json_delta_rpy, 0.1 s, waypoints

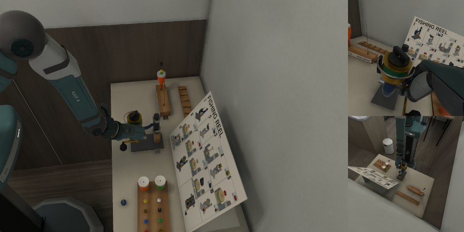R 514 174 103, 4 35 -94, 99 -13 -1, 1, tips 10 35 123, 16 59 126, 5 42 107. Base. Camera 557 -440 973, 10 63 -77, 99 -12 4

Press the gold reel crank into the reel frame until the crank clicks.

{"arm": {"position": {"x": -0.4, "y": 10.9, "z": -2.2}, "rotation": {"roll": 0.1, "pitch": -0.1, "yaw": 0.2}, "grip": 0.00, "thumb": {"thumb_x": 13.2, "thumb_y": 42.4, "thumb_z": -24.5}, "index": {"index_x": 10.3, "index_y": -44.6, "index_z": -29.5}, "middle": {"middle_x": 0.1, "middle_y": -2.2, "middle_z": -0.8}}, "base": {"forward": 0.0, "left": 0.0, "turn_left": 0.1}}
